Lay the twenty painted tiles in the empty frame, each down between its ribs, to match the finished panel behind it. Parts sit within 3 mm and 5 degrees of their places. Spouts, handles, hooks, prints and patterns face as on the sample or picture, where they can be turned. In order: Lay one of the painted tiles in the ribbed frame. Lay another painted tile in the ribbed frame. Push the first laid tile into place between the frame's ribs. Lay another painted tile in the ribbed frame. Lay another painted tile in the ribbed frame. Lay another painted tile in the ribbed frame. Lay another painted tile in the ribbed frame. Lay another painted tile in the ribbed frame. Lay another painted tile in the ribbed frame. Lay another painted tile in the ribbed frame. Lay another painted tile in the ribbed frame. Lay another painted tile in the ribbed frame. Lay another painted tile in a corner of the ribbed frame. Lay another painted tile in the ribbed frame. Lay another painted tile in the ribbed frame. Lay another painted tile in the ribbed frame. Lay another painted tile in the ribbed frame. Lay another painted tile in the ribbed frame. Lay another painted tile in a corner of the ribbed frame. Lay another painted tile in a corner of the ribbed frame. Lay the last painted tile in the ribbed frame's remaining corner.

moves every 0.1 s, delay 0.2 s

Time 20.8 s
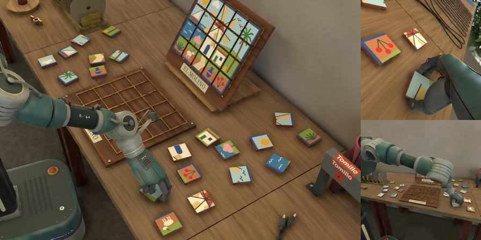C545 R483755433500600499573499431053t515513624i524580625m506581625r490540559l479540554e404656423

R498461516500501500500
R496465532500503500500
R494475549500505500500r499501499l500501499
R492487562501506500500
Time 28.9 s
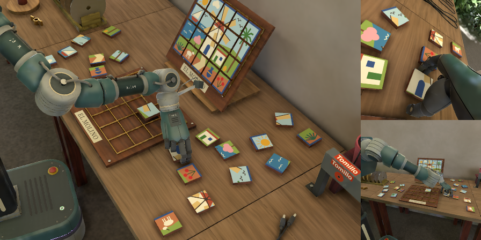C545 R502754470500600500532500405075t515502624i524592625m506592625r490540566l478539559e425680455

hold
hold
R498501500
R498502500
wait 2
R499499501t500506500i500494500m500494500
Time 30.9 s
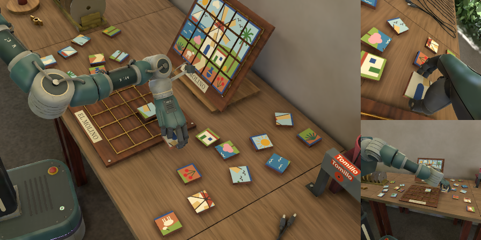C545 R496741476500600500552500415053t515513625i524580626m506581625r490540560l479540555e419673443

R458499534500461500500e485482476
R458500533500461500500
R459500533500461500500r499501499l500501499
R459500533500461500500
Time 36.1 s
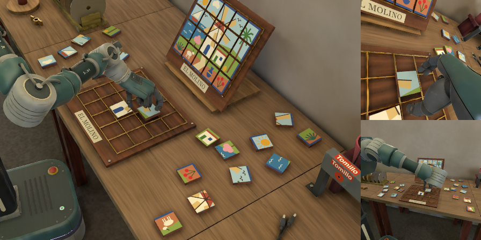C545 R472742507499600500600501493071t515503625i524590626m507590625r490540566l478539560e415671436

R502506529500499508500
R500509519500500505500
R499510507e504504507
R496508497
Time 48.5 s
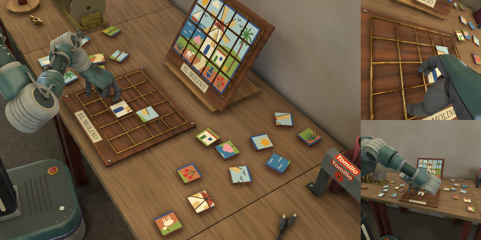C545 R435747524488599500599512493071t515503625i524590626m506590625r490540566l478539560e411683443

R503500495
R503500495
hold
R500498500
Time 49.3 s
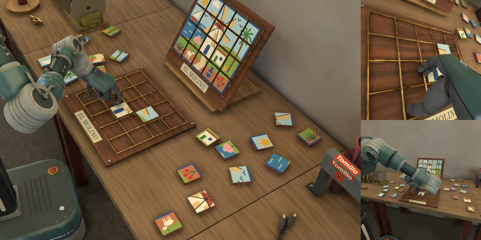C545 R437747521488599501599512493071t515503625i524590626m506590625r490540566l478539560e411681441

R538494472500500491500
R536496474500500492500
R522498484499500494500
R509498494
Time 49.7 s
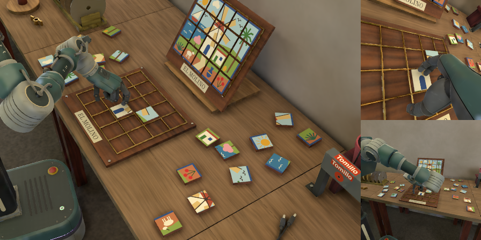C545 R448744513497600501600503494071t515503625i524590626m506590625r490540566l478539560e410673434

hold
hold
hold
R502497492500503500500
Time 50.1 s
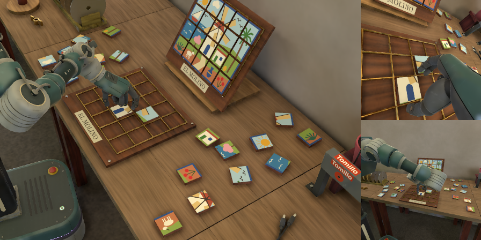C545 R453743510500600500600500494071t515503625i524590626m506590625r490540566l478539560e410672434

R507495480500506500500
R513495463500510500500e495473483
R518497451500514500500
R522498443500516500500
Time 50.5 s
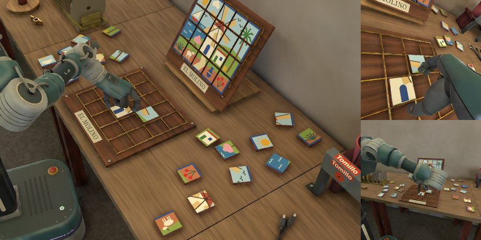C545 R456742503500600500599500486071t515503625i524590626m506590625r490540566l478539560e409667430

R523499441500517500500
R523499439500517500500
R522499439500517500500
R523499439500517499500
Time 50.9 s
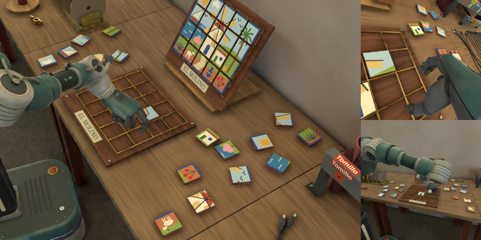C545 R465742479500600500593500464071t515503625i524590626m506590625r490540566l478539560e405655423

R523499440500517500500
R523499439500518500500
R524499439500517500500
R523499439499517500500
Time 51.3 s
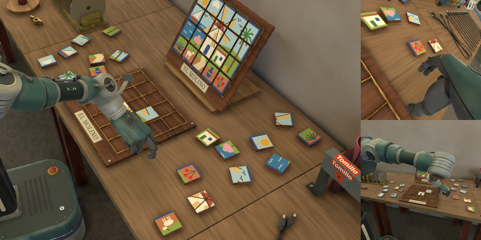C545 R474742454500600501582501443071t515503625i524590626m506590625r490540566l478539560e402648421

R523499440499517499500
R523499440500517499500
R522500440500517500500
R522502443500516500500
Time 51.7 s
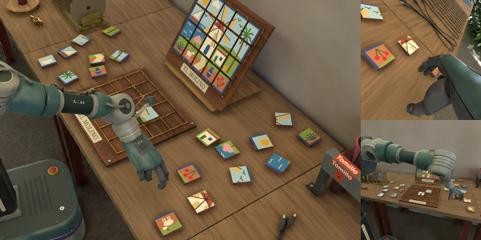C545 R484742429500600500567500426071t515503625i524590626m506590625r490540566l478539560e403647421

R519507449500515500500
R514511460499512500500e512521512
R509513473499508500500
R504509488
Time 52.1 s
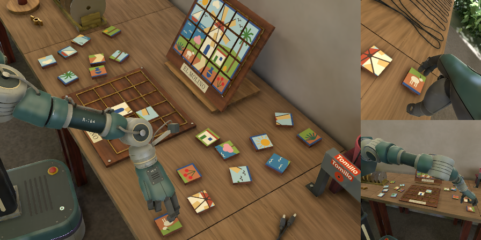C545 R492745408499600501550501413071t515503625i524590626m506590625r490540566l478539560e406654424

hold
hold
hold
hold
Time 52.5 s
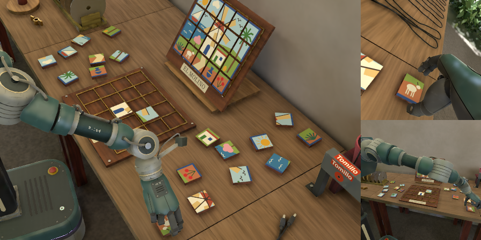C545 R493747405500600500548500412071t515503625i524590626m506590625r490540566l478539560e408657425

R499499501
hold
R500498501
hold
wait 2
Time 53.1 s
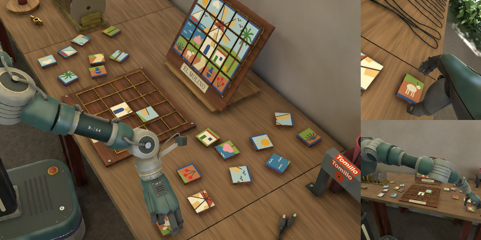C545 R493747405500600500548500412071t515503625i524590626m506590625r490540566l478539560e408657426

R497510501500501499500
R497520501500502499500
R497523502
R499515501
R498507501
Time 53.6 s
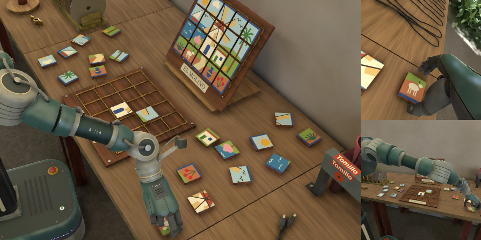C545 R493752405500600500546500411071t515503625i524590626m506590625r490540566l478539560e409661428

hold
hold
hold
R498499501t500502500i500498500m500497501
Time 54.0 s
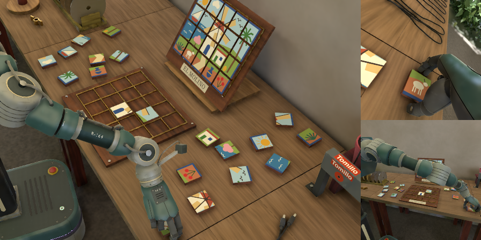C545 R493755405501600499546499411071t515503625i524590626m506590625r490540566l478539560e409662428

R498497501t500507500i500493500m500492501
Rt500511500i500489500m500488500
R499497501t500511500i500489500m500489500
Rt500503500i500495500m500495500
R499496501t500500499i499500500m500499500
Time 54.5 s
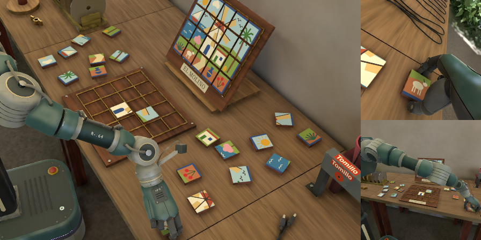C545 R493754405500600500546500411055t515511625i524581626m506581626r490540566l478539560e409662428

R498489501t500506500i499498500m500498499r500501499l500500499
R497480502t501512499i499496499m500495498r500500497l501500497
R493472509500497500500t501514499i500494499m500494498
R487470520500492500500t500514499i500493499m500492499r500500497l501501497
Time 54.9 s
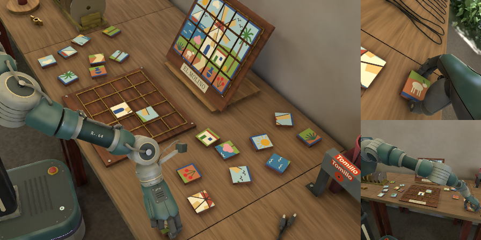C545 R493752405500600500546500411054t515511624i524580626m506580626r490540565l478539559e408659427

R479476535500485500500r500500497l501501497
R472484547500480500500
R468493555500477500500r500500497l500500498
R466497558500476500500
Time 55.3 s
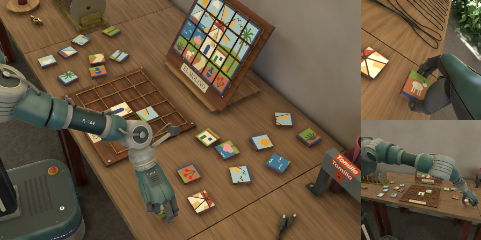C545 R488742415500600500558500418053t515512625i524579625m507580626r490540561l479540555e402647420

R466499559500475500500r500501497l500500498
R466499559500475500500
R466499559500475500500
R465500559500476501500r500501498l500501499
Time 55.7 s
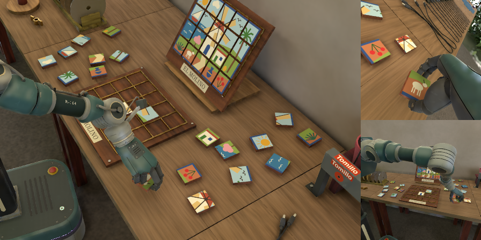C545 R475741438501600500581499442053t515512625i524579625m507579626r490540558l479540553e399639418

R465500558500476500500
R466500558500476500500
R466500559501475500500t501514498r499502499l500501499
R466499559501475500500
